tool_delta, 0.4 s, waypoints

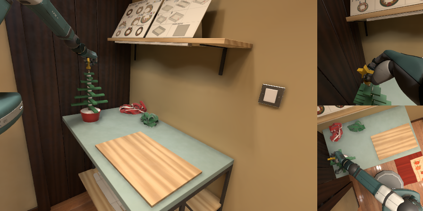R -453 114 1170, -40 67 62, 83 -2 56, 6, tips 16 36 124, 21 56 125, 3 56 125. Base. Camera 520, 2 30 95, 100 -8 0

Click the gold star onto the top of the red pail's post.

R497500500497502496494t506534483i498478489m501490495 B500500500
